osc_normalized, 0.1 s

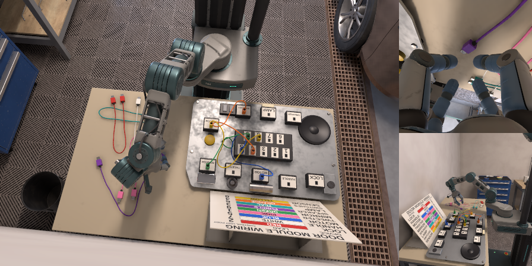R 529 -179 80, -50 12 -86, -50 -85 17, 42, tips 0 -30 158, 30 0 157, 0 30 158, -30 0 157. Base. Camera 830 6 1074, -38 -3 -93, -11 99 1

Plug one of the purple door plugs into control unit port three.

[-0.008, 0.003, 0.000, -0.048, 0.054, -0.194, 0.48, 0.000, 0.000, 0.000, 0.000, 0.000, 0.000, 0.000, 0.000, 0.000, 0.000, 0.000, 0.000, 0.000, 0.000, 0.000]
